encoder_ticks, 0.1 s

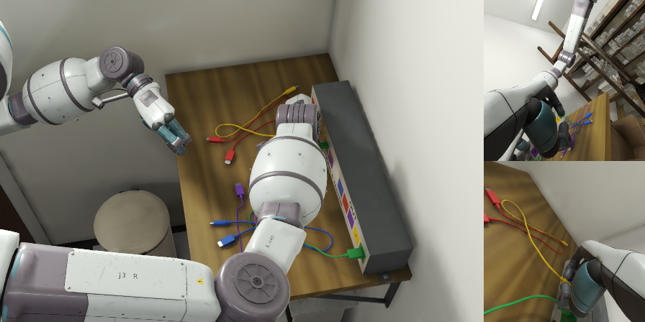R joints 86 13 -92 80 62 -35 -20, 746 238 47, 42 4 -91, 4 100 6, 1, tips 24 42 133, 27 71 136, 9 56 78. L joints -8 21 17 134 90 -66 -67, 421 185 115, 43 -50 -76, -27 73 -63, 6, tips 24 -39 133, 26 -77 135, 9 -55 93. Torso joints 533. Base. Camera 418 -640 1205, 10 58 -81, 98 -18 -1
3026,2191,999,2959,2755,1644,1818,1,24,42,133,27,71,136,9,56,78,1961,2292,2244,3569,3077,1299,1289,6,24,-39,133,26,-77,135,9,-55,93,533,0,0,2048

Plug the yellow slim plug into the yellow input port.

3026,2188,1000,2951,2761,1646,1811,0,24,47,132,28,65,133,9,56,78,1962,2292,2244,3568,3077,1299,1289,6,24,-40,133,27,-77,136,9,-55,93,533,0,0,2048
